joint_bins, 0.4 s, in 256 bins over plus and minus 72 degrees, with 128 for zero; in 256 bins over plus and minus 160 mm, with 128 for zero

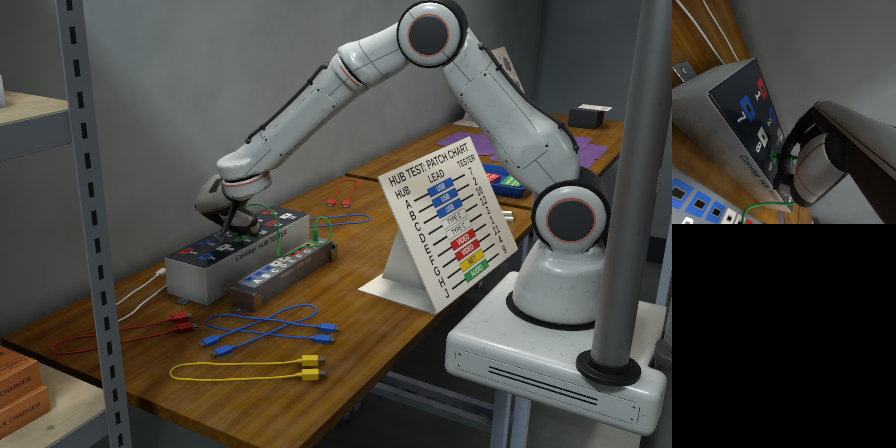R joints -17 35 99 -97 53 54, 739 7 980, 4 -67 -74, 100 -2 7, 0, tips 23 53 153, 26 80 156, 9 64 89, -15 61 79, -31 60 72. Torso joints 577. Base. Camera -219 1150 1560, 50 -79 -36, -84 -54 1

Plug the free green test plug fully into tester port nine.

128 128 128 128 128 128 5 128 125 128 128 131 128 128 128 128 128 128 128 128 128 128 128 128 128 128
